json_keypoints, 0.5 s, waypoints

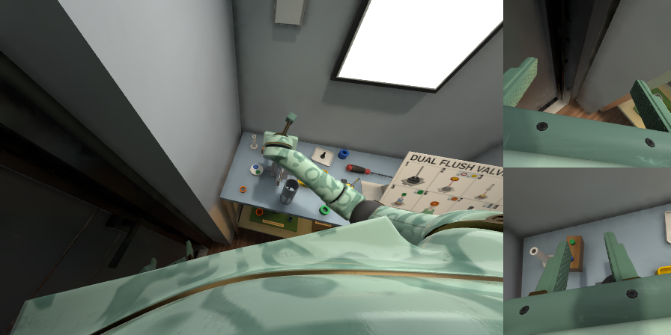R 517 -225 185, 73 -37 -58, -45 -89 0, 40. L 211 242 24, 76 20 -61, 25 -97 -1, 110. Base. Camera 92 -15 671, 53 -11 -84, -21 -98 0
{"right": {"points": [429.4, -180.6, 254.4, 530.4, -198.2, 185.2, 503.5, -251.8, 185.5]}, "left": {"points": [119.2, 217.1, 97.2, 227.2, 178.7, 23.3, 194.2, 304.4, 24.0]}, "base": [0.0, 0.0, 0.000]}

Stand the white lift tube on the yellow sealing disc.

{"right": {"points": [500.4, -115.9, 224.5, 606.8, -115.1, 161.4, 590.2, -172.7, 161.2]}, "base": [0.1, -0.1, 0.001]}
